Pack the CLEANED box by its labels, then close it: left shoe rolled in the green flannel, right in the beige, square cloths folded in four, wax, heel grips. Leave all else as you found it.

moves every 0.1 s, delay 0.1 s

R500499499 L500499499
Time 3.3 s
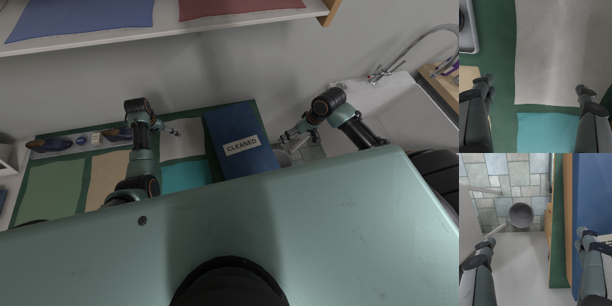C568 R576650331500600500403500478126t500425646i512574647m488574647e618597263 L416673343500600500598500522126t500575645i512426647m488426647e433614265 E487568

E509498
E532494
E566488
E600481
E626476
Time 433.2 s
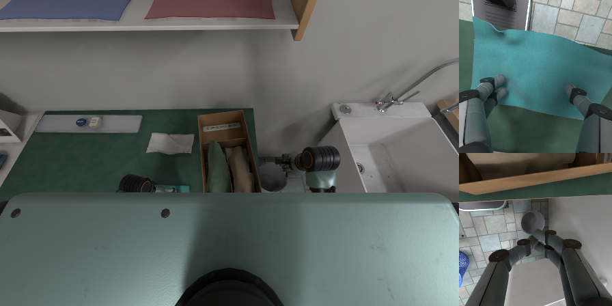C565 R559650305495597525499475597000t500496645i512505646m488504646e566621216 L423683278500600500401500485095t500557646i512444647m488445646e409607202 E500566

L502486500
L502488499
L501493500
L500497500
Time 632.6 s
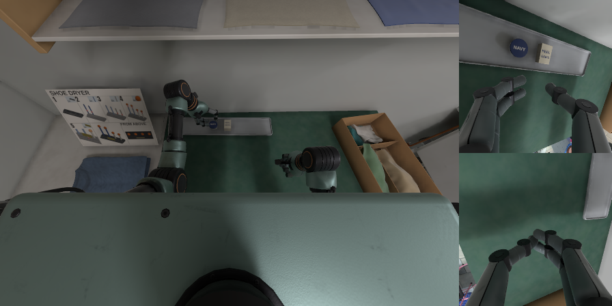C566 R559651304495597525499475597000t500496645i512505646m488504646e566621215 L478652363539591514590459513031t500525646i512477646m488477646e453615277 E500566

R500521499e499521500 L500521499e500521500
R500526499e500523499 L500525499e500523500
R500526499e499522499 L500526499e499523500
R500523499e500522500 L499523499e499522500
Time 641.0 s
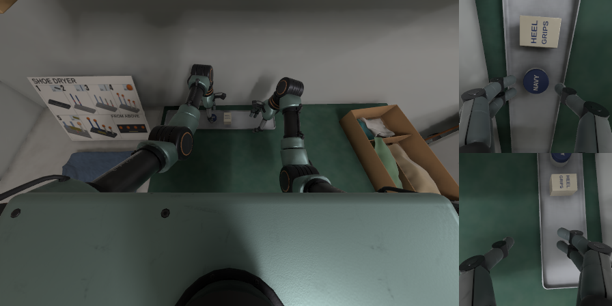C566 R531652360461592505499495600070t500456645i512543646m488543647e555615279 L477660379504600500500500400062t500540646i512461646m488461646e460593301 E500566

L499509498
L500509499500500502500
L500510499
L500510498
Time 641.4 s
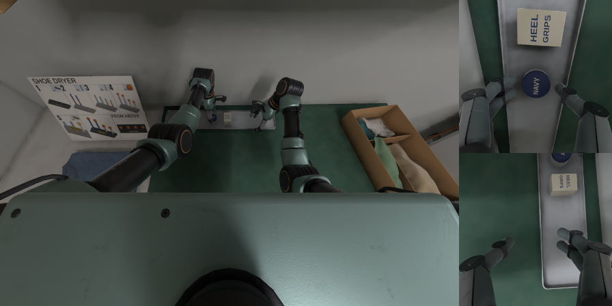C566 R531652360461592505499495600070t500456645i512543646m488543647e555615279 L477664379502600500501500400062t500540646i512461646m488461646e460592302 E500566

L499510498500500501500
L499507499
L500505499501500501500
hold
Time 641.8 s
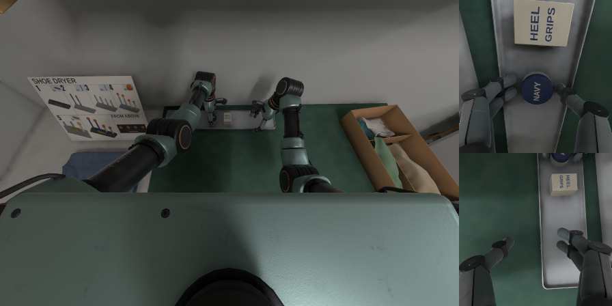C566 R531652360461592505499495600070t500456645i512543646m488543647e555615279 L477668379501600499500499400062t500540646i512461646m488461646e460589304 E500566

hold
Lm500499500
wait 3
L499499497
hold
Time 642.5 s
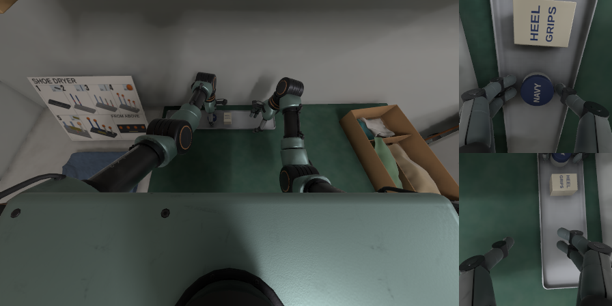C566 R531652360461592504499495600070t500456645i512543646m488543647e555615279 L477668379500600500501500400062t500540646i512461646m488461646e460589304 E500566

hold
Lm500499501
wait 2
Lt500492500i500508500m500508500
Lt500488500i500512501m500512500
Li500511500
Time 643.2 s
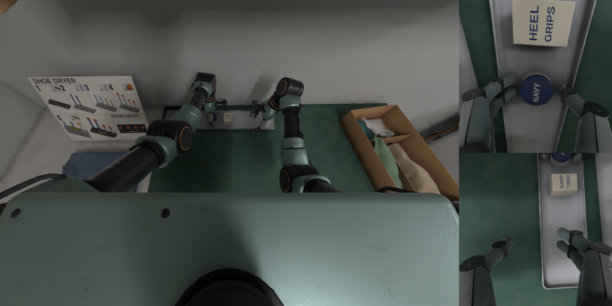C566 R531652360461592505499495600070t500456645i512543646m488543647e555615279 L477668379500600500501500400060t500539646i512462646m488461647e460590303 E500566

Lt500495499i500504500m500504500
Lt500489497i500508498m500507498
Lt500483495i500512497m500511497
Li500513497m500512497
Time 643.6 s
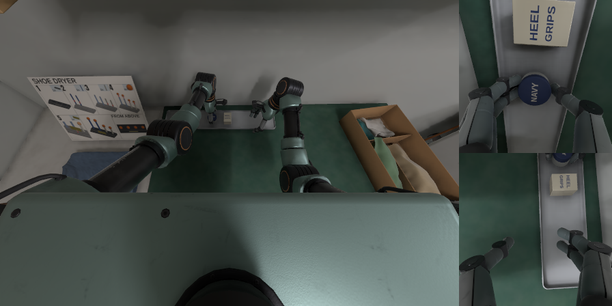C566 R531652360461592505499495600070t500456645i512543646m488543647e555615279 L477668379500600500501500400044t500530645i512470647m488469647e460590303 E500566

Lt500483495i500514497m500513497
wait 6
R499499500 L500497497
R497499502 L499494497
R495499504500500501500 L499490498500500499500
